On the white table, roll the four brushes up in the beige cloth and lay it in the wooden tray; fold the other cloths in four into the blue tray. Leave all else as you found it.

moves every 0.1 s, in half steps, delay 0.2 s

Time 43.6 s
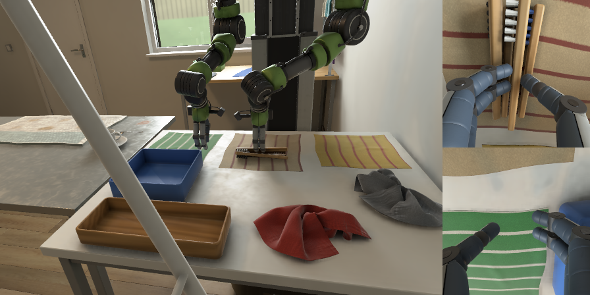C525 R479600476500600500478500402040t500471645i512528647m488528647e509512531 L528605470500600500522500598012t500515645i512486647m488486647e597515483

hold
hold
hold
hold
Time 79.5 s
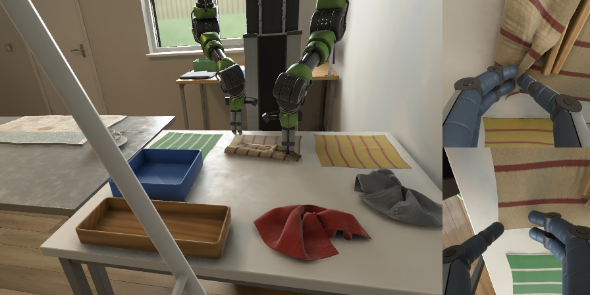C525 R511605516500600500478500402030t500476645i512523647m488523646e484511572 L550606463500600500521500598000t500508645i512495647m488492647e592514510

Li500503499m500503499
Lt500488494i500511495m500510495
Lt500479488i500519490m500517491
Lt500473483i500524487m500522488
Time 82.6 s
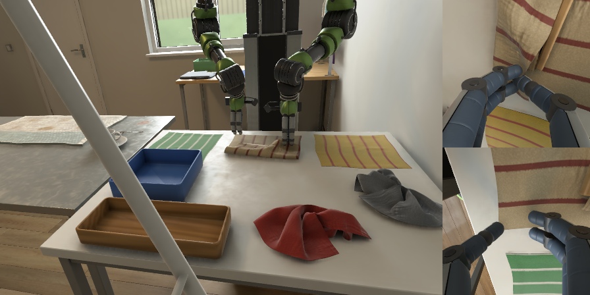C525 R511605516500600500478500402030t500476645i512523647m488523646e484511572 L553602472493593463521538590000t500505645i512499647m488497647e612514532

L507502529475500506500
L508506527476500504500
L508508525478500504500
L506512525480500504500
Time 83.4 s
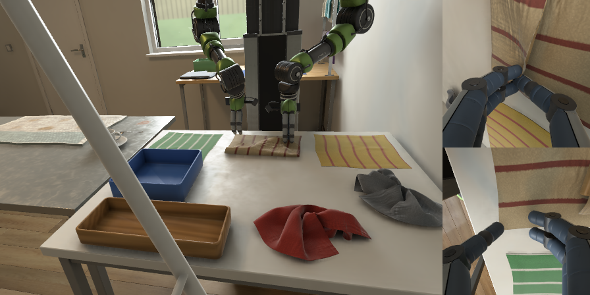C525 R511605516500600500478500402030t500476645i512523647m488523646e484511572 L554605480488579440519561577000t500505645i512499647m488498647e626511535

hold
hold
L500500500
hold
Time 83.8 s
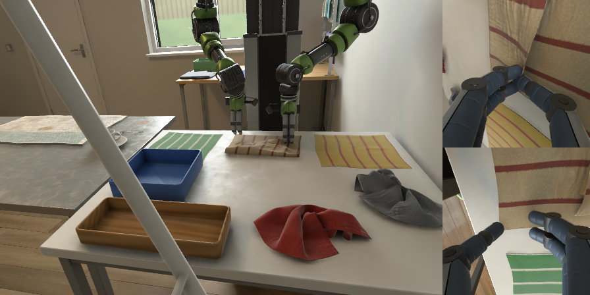C525 R511605516500600500478500402030t500476645i512523647m488523646e484511572 L555606482487577437518564574000t500505645i512499647m488498646e628511534

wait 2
Lt500478487i500517490m500517491
L500500502500500498500t500492494i500504496m500504496
Lt500509499i500488500m500489500
Lt500515500i500488499m500484500
L500502502t500517501i500483500m500483501
L502502504500498500500t500505501i500493500m500495500
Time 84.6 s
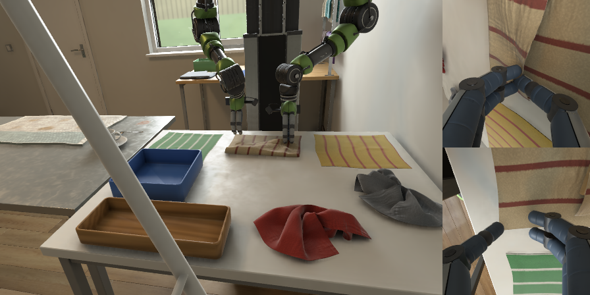C525 R511605516500600500478500402030t500476645i512523647m488523646e484511572 L555606482488577437518564575000t500508644i512493646m488493646e628511534

L503500508504498498500t500506501i500491501m500493501
L505498513508498499500m500496500
L508496519514500497500t500504500
L510496523518500498500
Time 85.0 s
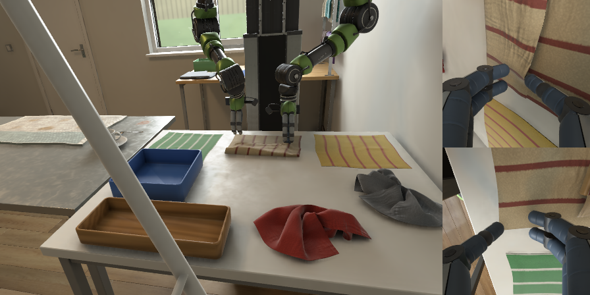C525 R511605516500600500478500402030t500476645i512523647m488523646e484511572 L555606483489578438518563575022t500521646i512481646m488481647e628511534

L512494525520500496500
L512494525522500496500
L512494525525500494500
L512494525527500494500
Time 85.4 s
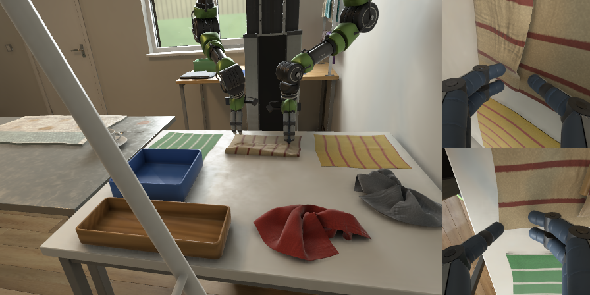C525 R511605516500600500478500402030t500476645i512523647m488523646e484511572 L557605487490584446519555582028t500523646i512478647m488478646e629511535

L514494523529500495500
L514494523529500495500
L514494523531500495500
L514494523529500495500
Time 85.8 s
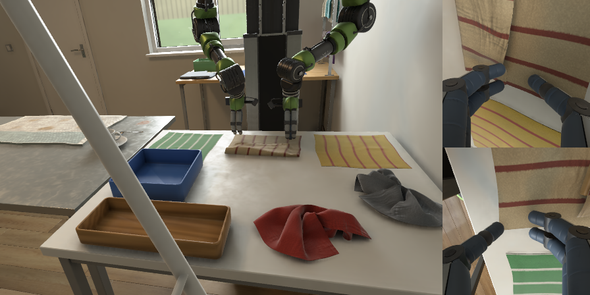C525 R511605516500600500478500402030t500476645i512523647m488523646e484511572 L559605491493591460521540589028t500523646i512478647m488478646e627511538

L514496523529500495500
L516498524529500495500
L514500523527500494500
L514502525525500494500
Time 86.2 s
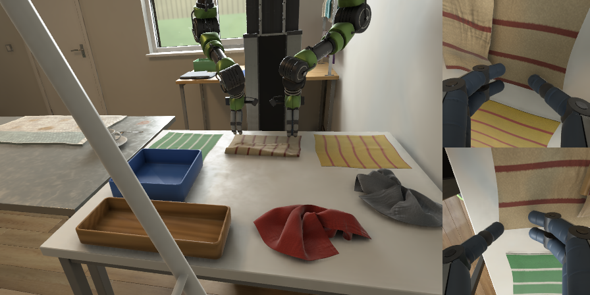C525 R511605516500600500478500402030t500476645i512523647m488523646e484511572 L562604496496597476522524595028t500523646i512478647m488478646e623511539

L512504525523500494500
L512506523522500496500
L510506521518500496500
L508506517516498498500
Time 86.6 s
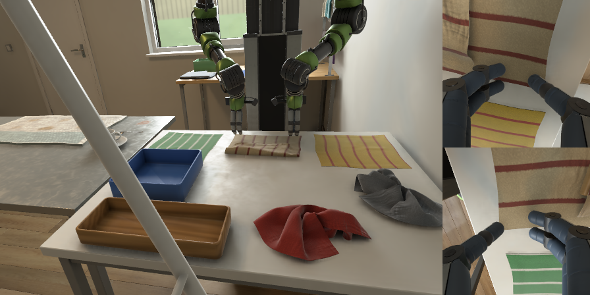C525 R511605516500600500478500402030t500476645i512523647m488523646e484511572 L564604500499600491522509597028t500523646i512478647m488478646e620512539

L505504511
L501502506
hold
hold
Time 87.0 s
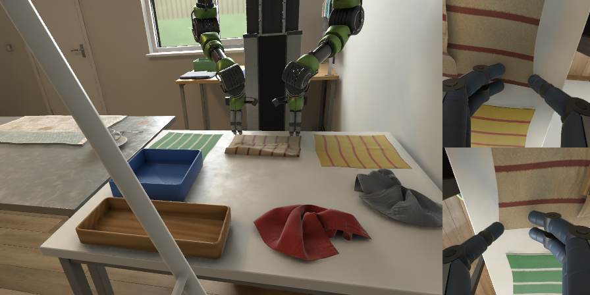C525 R511605516500600500478500402030t500476645i512523647m488523646e484511572 L565605503500600500522500598028t500523646i512478647m488478646e619512538

hold
R500504500 L500504498
R500506500 L500506498
R502510498 L500510498500502500500
R502514498 L500512498
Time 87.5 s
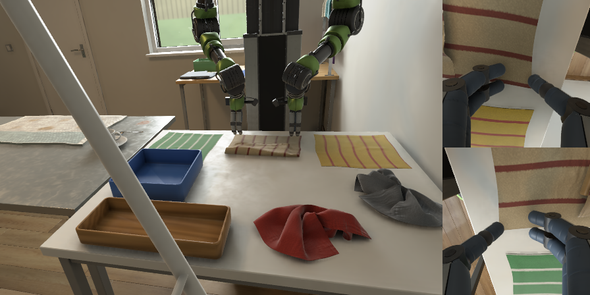C525 R511606516500600500478500402030t500476645i512523647m488523646e484511572 L565606503500600500522500598028t500523646i512478647m488478646e618513538

R502516498 L500514496
R500516498 L500514496
R500512498 L500512498
R500510498 L500510498
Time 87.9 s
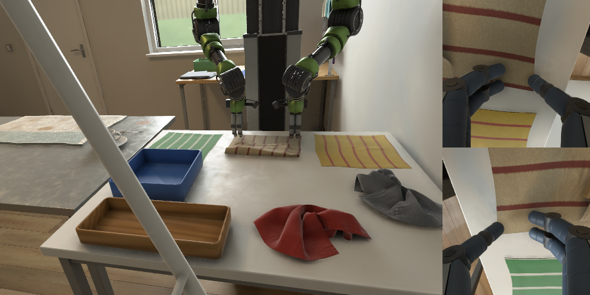C525 R512608515500600500478500402030t500476645i512523647m488523646e484511570 L565608502500600500522500597028t500523646i512478647m488478646e617513537

R502506498
hold
hold
R500500502
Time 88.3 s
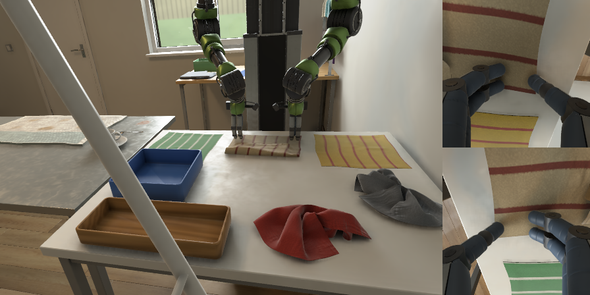C525 R512610515500600500478500402030t500476645i512523647m488523646e484512569 L565610502500600500522500597028t500523646i512478647m488478646e617513537

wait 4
R500502500 L500502500
R500504500 L500504500
R500504500 L500506500
R500504500
R500504500 L500506502
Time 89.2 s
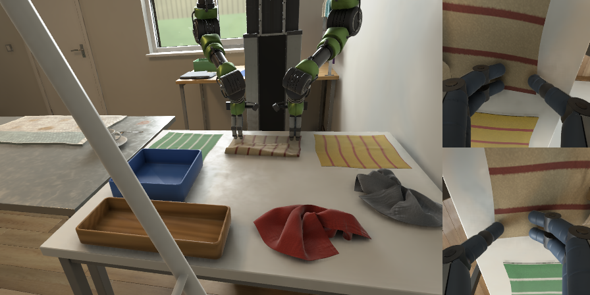C525 R512610515500600500478500402030t500476645i512523647m488523646e485512569 L565610502500600500522500597028t500523646i512478647m488478646e616513536

R500506500
R500504502
L500504500
hold
Rt500504500i500496500m500497500 Lt500497500i500504500m500503500
R500504500m500496500 Lt500496500i500505500m500504500
R500504498t500504500i500495500 L500504498t500496500m500504500
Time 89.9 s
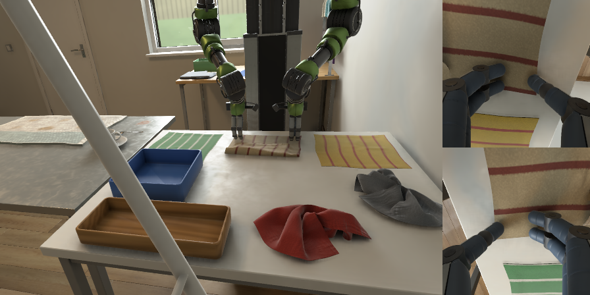C525 R512610515500600500478500402030t500476645i512523646m488523646e485512569 L565610502500600500522500597027t500523645i512479646m488478646e616513536

Rt500504500i500496500m500496500 Lt500496500i500505500m500504500
R498502498t500504500i500496500m500496500 L500502498t500496500i500505500m500504500
R498502498t500504500i500496500 L500504498m500504500
R498504498t500504500i500496500m500496500 Lt500497500i500504500m500504500
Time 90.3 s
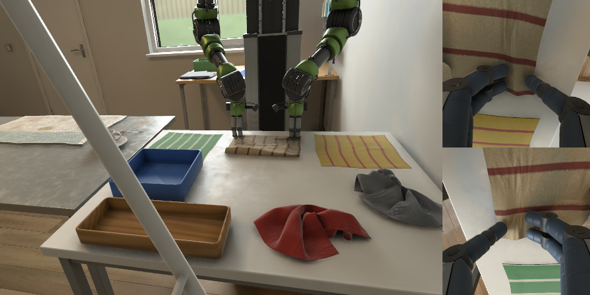C525 R512610515500600500478500402020t500481645i512518646m488518646e485512568 L565610501500600500522500597017t500518645i512484646m488483646e616513536

R498504498t500504500i500496500 L502504498t500497500i500504500m500504500
R498504498i500496500m500496500 L502504498t500497501i500504501m500504501
R498504498t500503501i500496501m500496501 L502504498t500497501i500504501m500504501
Rt500503500i500496500 L500504498t500497500i500505500m500504500
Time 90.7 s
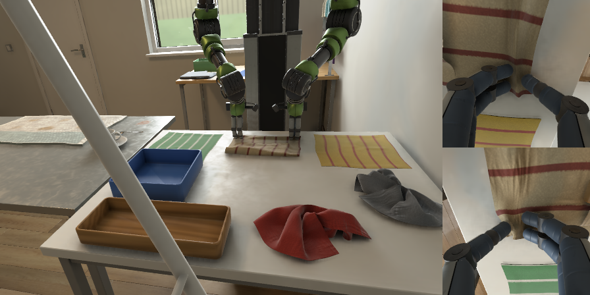C525 R511610514500600500478500402011t500486645i512514646m488514646e485512568 L565610501500600500522500597009t500514645i512489646m488488646e616513536

R498504498t500504500i500495500m500496500 L502506498t500495500i500506500m500505500
Rt500505500i500495500m500495500 L502506498i500506500m500505500
Ri500495500 Lt500501500i500506500m500505500
Rt500505500i500495500m500496500 L502504500t500501500i500500499m500505500
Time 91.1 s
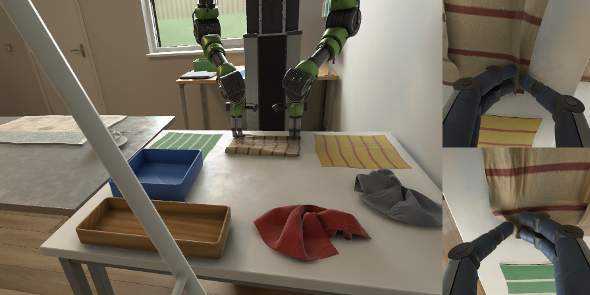C525 R511610513500600500478500402004t500489645i512510646m488510646e485512568 L565610500500600500522500597001t500511645i512493647m488493647e615513536

R500504502t500506500i500494500m500495500 Lm500506499
Ri500494500m500494500 Lt500489496i500508497m500506497
Rt500502499i500497499m500499499 Lt500481491i500516493m500512493
Rt500512494i500491496m500490496 Lt500475486i500522489m500517490
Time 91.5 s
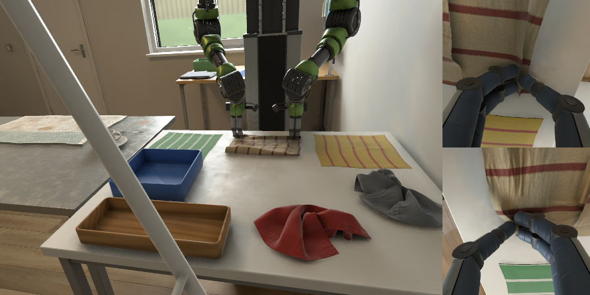C525 R511610513500600500478500402000t500492646i512505647m488508647e485512568 L565610500500600500522500597000t500512645i512494647m488498647e615514536

Rt500521488i500484492m500483492 Lm500517490
Rt500527484i500479489m500478489 Li500518490
hold
hold
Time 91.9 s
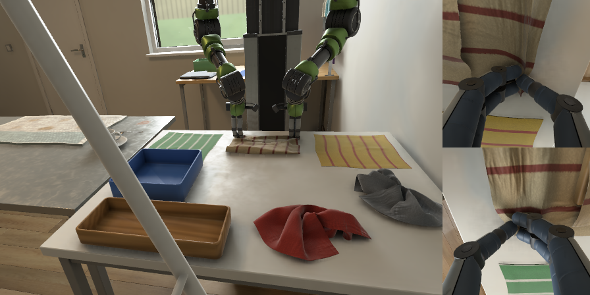C525 R511610513500600500478500402000t500494645i512503647m488505646e485512568 L565610500500600500522500597000t500509644i512498646m488498646e615514536

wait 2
R500498500498500502500 L502496500
R500492500 L500492500498500500500
R500486498496500502500 L500486498496500502500
R500482498494500501500 L498482498494500501500
R500480496494500501500 L498478496494500501500
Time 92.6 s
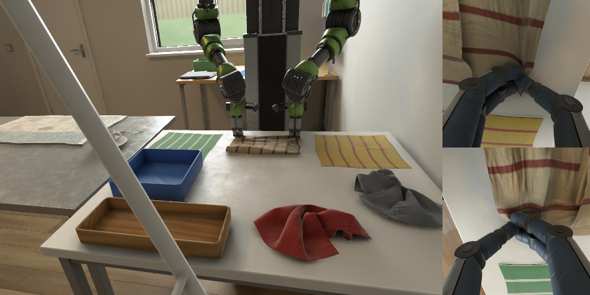C525 R511610513500600499478499402000t500495645i512502646m488505646e485512568 L565610500500600499522501597000t500508644i512498646m488498646e616513536

R501478494492500501500 L497476494494500501500
R499478492492500501500 L495476491492500501500
R497478490490500501500 L495476489492500501500
R497478490490500503500 L495478487490500501500
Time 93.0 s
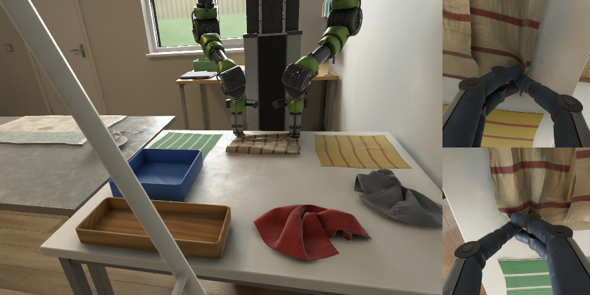C525 R512606512499600495478495403000t500495645i512502646m488504646e484511571 L564606499499600496522504597000t500508644i512498645m488498646e618513538

R497480488490500503500 L495478486490500501500
R499482486492500503500 L496478484490500501500
R497484486492500501500 L496480482490500503500
R497486486492500501500 L498482482492500503500
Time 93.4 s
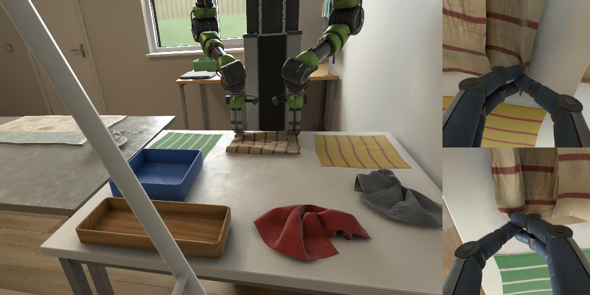C525 R511602510498599490478489403000t500495645i512502646m488504646e482510573 L563602497499599490522510597000t500508644i512498645m488498646e619512539

R495488487492500501500 L498484484492500501500
R497490488492500501500 L497488486494500501500
R497492490 L497490488494500499500
L499494492
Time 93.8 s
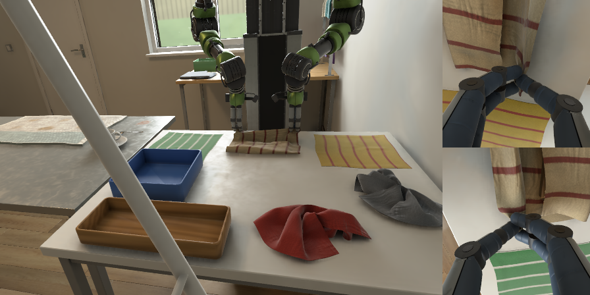C525 R510600507497599485478485404000t500495645i512502646m488504646e482510574 L563599493497599485522515596000t500508644i512498645m488498645e620512539

R500498496498500500500 L498496496498500500500
hold
R500500500
hold
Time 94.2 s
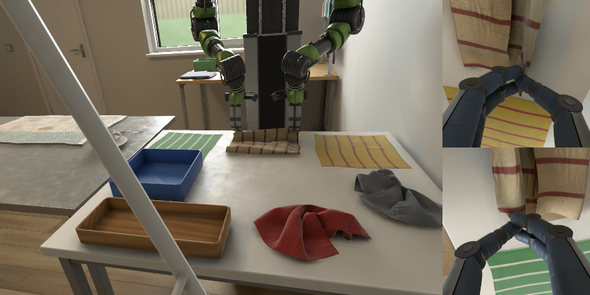C525 R510599506497599483478483404000t500495645i512502646m488504646e482510574 L562598492497599483522517596000t500508644i512498645m488498645e620512539

hold
R500494498498500502500 L500498498498500500500
R498490496496500502500 L500494496496500502500
R499484492 L499490492494500501500
R499482490494500501500 L499486492494500501500
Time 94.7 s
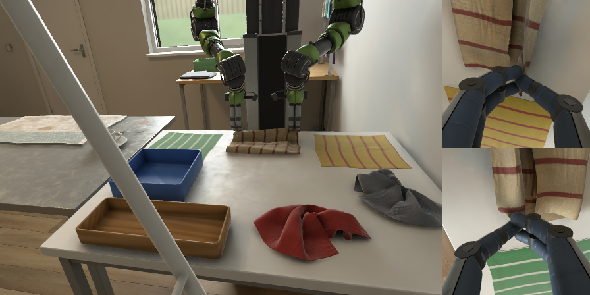C525 R510599506496598482478482404000t500495645i512502646m488504646e482510575 L562598491497598482522518596000t500508644i512498645m488498645e620512540

R499478488494500501500 L497484490494500501500
R497476486492500501500 L497484488492500501500
R497474486492500501500 L497482486492500501500
R497474486490500501500 L498482484490500501500
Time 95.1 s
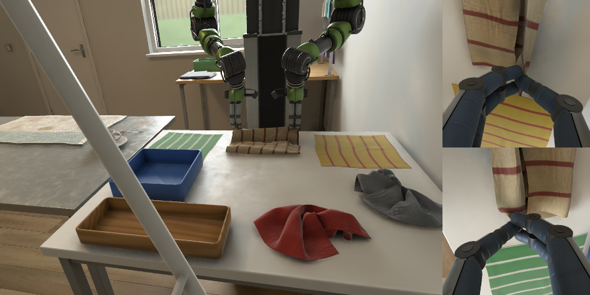C525 R510595503495598479478478405000t500495645i512502646m488504646e482509576 L562595490496598479522522595000t500508644i512498645m488498645e621512540

R498472484490500501500 L498482484490500503500
R496472482490500501500 L496482484490500503500
R496472482490500503500 L498482484490500503500
R496474482490500503500 L498482484490500501500
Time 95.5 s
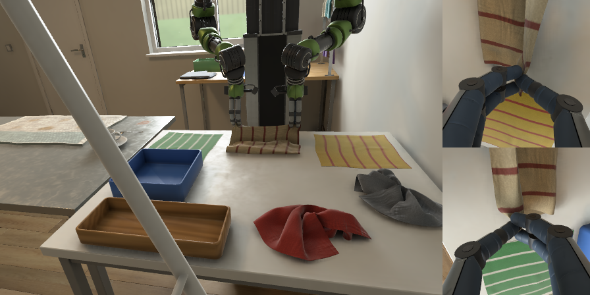C525 R509590500495596473479473406000t500495645i512502646m488504646e481509577 L561592487495596473521528594000t500508644i512498645m488498645e622511541

R498474484490500503500 L498482484490500501500
R498476484490500501500 L497484486490500501500
R496478484492500501500 L497484486492500501500
R495480486492500501500 L497486488492500501500
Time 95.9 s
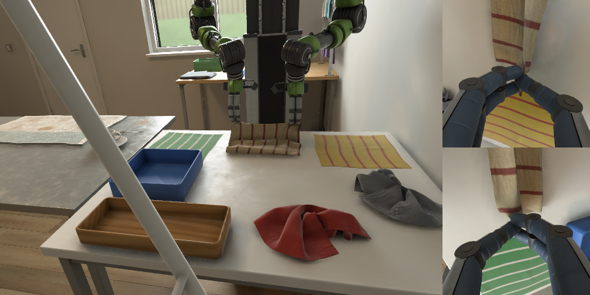C525 R508586497494594467479467408000t500495645i512502646m488504646e481508578 L560589484494594467521533592000t500508644i512498645m488498645e623511541

R497482488494500501500 L497488490494500501500
R497486490494500501500 L499490492494500501500
hold
hold
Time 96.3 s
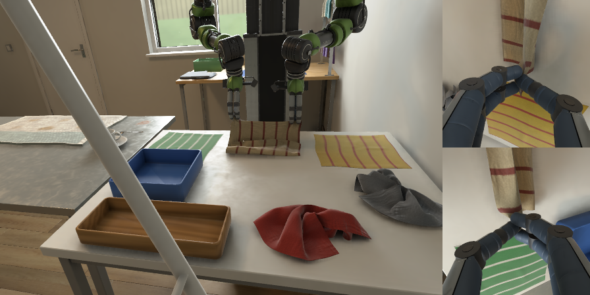C525 R508583495493593464479463409000t500495645i512502646m488504646e481508579 L560587481493593464521537591000t500508644i512499645m488498645e623511542

R500498500
L500500500
hold
hold
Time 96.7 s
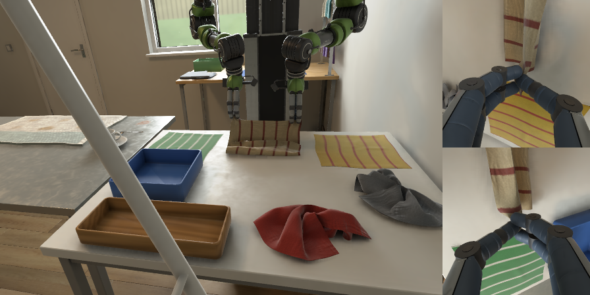C525 R508582494493593463479462410000t500495645i512502646m488504646e481508579 L560586481493593463520538590000t500508644i512499645m488498645e623511542

R499498494 L499498494
R497496488 L499498490
R496494482 L498496484
R496494480 L496496482
R494496475 L496496478
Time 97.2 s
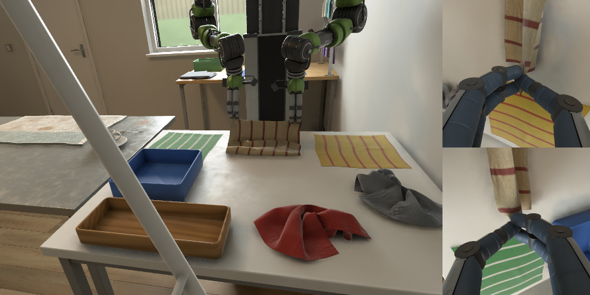C525 R507582493493593463479462410000t500495645i512502646m488504646e482508578 L560586480493593463521538590000t500508644i512499645m488498645e622511542

R495496471498500500500 L496498478
R493496469 L494498475
R495496469 L494498473
R493498467 L494500473
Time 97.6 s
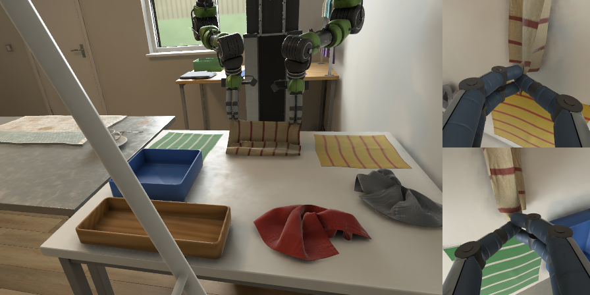C525 R506581489493592463479462410000t500495645i512502646m488504646e484510575 L559586476493593463521538590000t500508644i512499645m488498645e619512540

R493500467 L495500471502500498500
R493502467 L493502471504500498500
R493504467 L495504471
R493506467502500500500 L494506473504500498500
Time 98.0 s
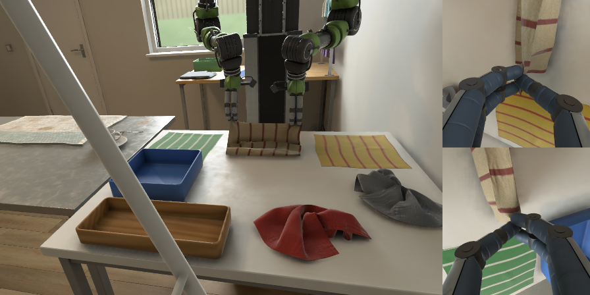C525 R505581483493592462479462410000t500495645i512502646m488504646e487511571 L558586471493593464521537591000t500508644i512499645m488498645e615513537

R493510467 L496508476504500498500
R495512469502500500500 L494510475504500498500
R494514473502500500500 L494514477504500498500
R496514476502500500500 L496514480504500498500
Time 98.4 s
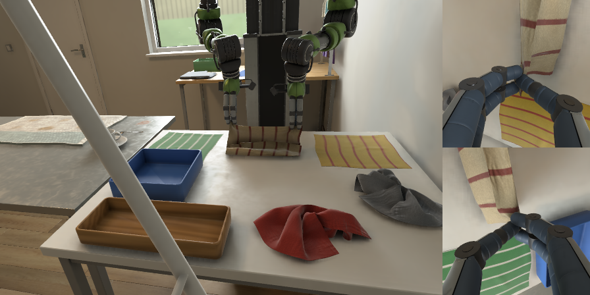C525 R504583477493593463479463410000t500495645i512502646m488504646e489513565 L557587467494594466521534592000t500508644i512499645m488498645e611514534

R496514480502500500500 L496514482504500500500
R496514482 L497512486504500500500
R497512486 L497510488
R499508492
